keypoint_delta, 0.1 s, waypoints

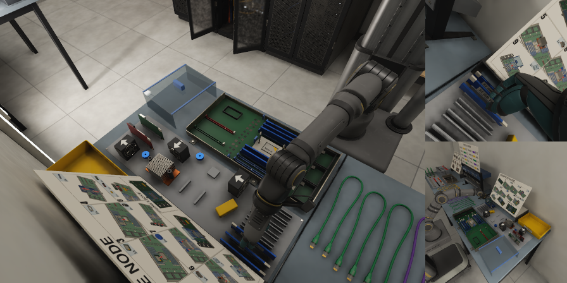R 68 633 150, -2 100 -2, -63 -3 -78, 10, tips 13 28 105, 17 51 106, 3 50 105. Base. Camera 684, -4 81 58, 100 5 0

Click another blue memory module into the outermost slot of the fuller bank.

R503504504500501501494500494t500500500i501500500m500500500 B500500500
